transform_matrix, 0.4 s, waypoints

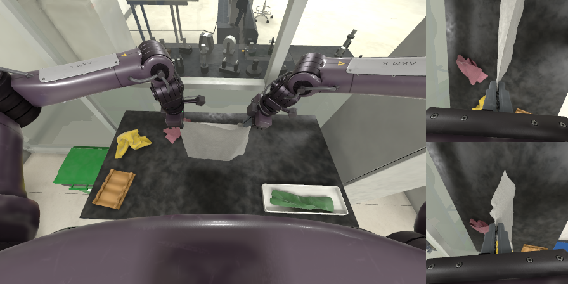R 516 -130 1132, 20 33 -92, -98 6 -19, 2. L 514 124 1133, 21 0 -98, -98 0 -21, 2. Base. Head 0 58. Camera 125 -1 1625, 53 0 -85, 0 -100 0
right matrix: 0.006 -0.979 0.205 0.516 -0.941 0.063 0.331 -0.130 -0.337 -0.195 -0.921 1.132; gripper: 0.002
left matrix: 0.003 -0.978 0.207 0.514 -1.000 -0.003 0.001 0.124 0.000 -0.207 -0.978 1.133; gripper: 0.002
base: 0.000 0.000 0.000
head: 0.000 1.011

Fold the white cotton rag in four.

right matrix: 0.007 -0.983 0.184 0.548 -0.948 0.052 0.313 -0.131 -0.317 -0.177 -0.932 1.109; gripper: 0.000
left matrix: 0.005 -0.983 0.184 0.547 -1.000 -0.004 0.002 0.127 -0.002 -0.184 -0.983 1.109; gripper: 0.000
